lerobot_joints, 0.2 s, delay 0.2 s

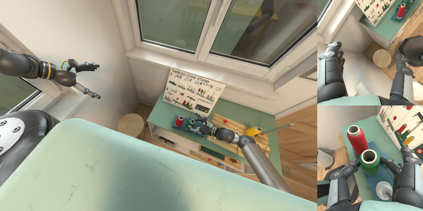R joints 0 41 -27 99 -44 -6 114, 456 -117 116, 33 72 -61, 90 -43 -2, 41, tips 0 -30 145, 23 78 145, 0 29 146, -23 79 145. L joints 84 126 -75 138 -53 22 138, 354 422 463, 56 -36 -75, -80 -49 -36, 126, tips 0 76 145, 23 -74 147, 0 -74 147, -23 -74 147. Torso joints 846. Base. Camera 115 23 837, 48 16 -86, 32 -95 0
{"right_j1.pos": 0.4, "right_j2.pos": 40.9, "right_j3.pos": -26.6, "right_j4.pos": 99.0, "right_j5.pos": -44.5, "right_j6.pos": -5.7, "right_j7.pos": 113.5, "right_grip.pos": 33, "right_thumb_x.pos": 0.0, "right_thumb_y.pos": -30.1, "right_thumb_z.pos": 144.7, "right_index_x.pos": 23.0, "right_index_y.pos": 78.0, "right_index_z.pos": 145.3, "right_middle_x.pos": 0.0, "right_middle_y.pos": 28.7, "right_middle_z.pos": 145.9, "right_ring_x.pos": -23.0, "right_ring_y.pos": 78.6, "right_ring_z.pos": 145.0, "left_j1.pos": 84.4, "left_j2.pos": 126.3, "left_j3.pos": -74.7, "left_j4.pos": 137.6, "left_j5.pos": -53.3, "left_j6.pos": 21.8, "left_j7.pos": 137.7, "left_grip.pos": 100, "left_thumb_x.pos": 0.0, "left_thumb_y.pos": 75.8, "left_thumb_z.pos": 144.9, "left_index_x.pos": 23.0, "left_index_y.pos": -74.1, "left_index_z.pos": 146.5, "left_middle_x.pos": 0.0, "left_middle_y.pos": -74.1, "left_middle_z.pos": 146.5, "left_ring_x.pos": -23.0, "left_ring_y.pos": -74.1, "left_ring_z.pos": 146.5, "t1.pos": 846.2, "forward.pos": 0.0, "left.pos": 0.0, "turn_left.pos": 0.0}

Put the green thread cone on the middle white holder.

{"right_j1.pos": 0.1, "right_j2.pos": 41.5, "right_j3.pos": -26.2, "right_j4.pos": 99.9, "right_j5.pos": -44.7, "right_j6.pos": -5.8, "right_j7.pos": 114.2, "right_grip.pos": 35, "right_thumb_x.pos": 0.0, "right_thumb_y.pos": -31.2, "right_thumb_z.pos": 144.7, "right_index_x.pos": 23.0, "right_index_y.pos": 77.7, "right_index_z.pos": 145.4, "right_middle_x.pos": 0.0, "right_middle_y.pos": 29.8, "right_middle_z.pos": 145.9, "right_ring_x.pos": -23.0, "right_ring_y.pos": 78.3, "right_ring_z.pos": 145.1, "left_j1.pos": 84.4, "left_j2.pos": 126.2, "left_j3.pos": -74.7, "left_j4.pos": 137.6, "left_j5.pos": -53.3, "left_j6.pos": 21.8, "left_j7.pos": 137.7, "left_grip.pos": 100, "left_thumb_x.pos": 0.0, "left_thumb_y.pos": 75.8, "left_thumb_z.pos": 144.9, "left_index_x.pos": 23.0, "left_index_y.pos": -74.1, "left_index_z.pos": 146.5, "left_middle_x.pos": 0.0, "left_middle_y.pos": -74.1, "left_middle_z.pos": 146.5, "left_ring_x.pos": -23.0, "left_ring_y.pos": -74.1, "left_ring_z.pos": 146.5, "t1.pos": 846.2, "forward.pos": 0.0, "left.pos": -0.1, "turn_left.pos": 0.0}
